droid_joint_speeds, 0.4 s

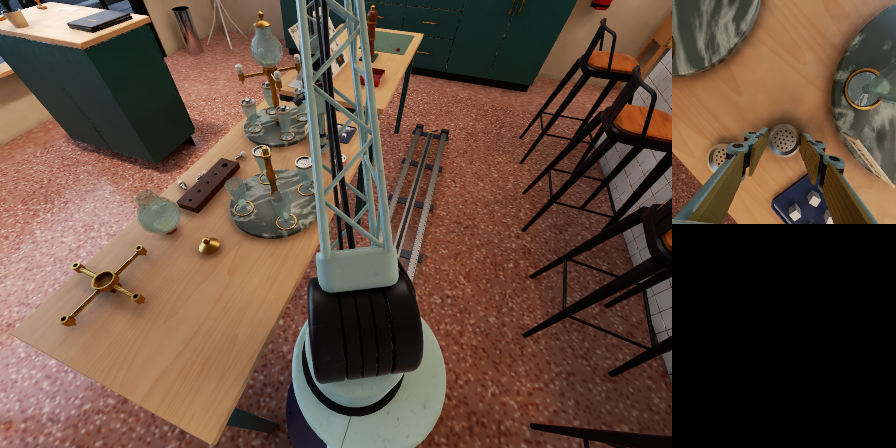R joints 61 50 92 0 38 -105, 449 -743 32, 0 0 -100, 70 -72 0, 58. Torso joints 54. Base. Camera 9 140 727, 24 -58 -78, -93 -38 0

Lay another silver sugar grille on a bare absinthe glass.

[-0.01, -0.16, -0.02, 0.00, 0.17, 0.01, 0.70, 0.000, 0.000, 0.000, 0.000]
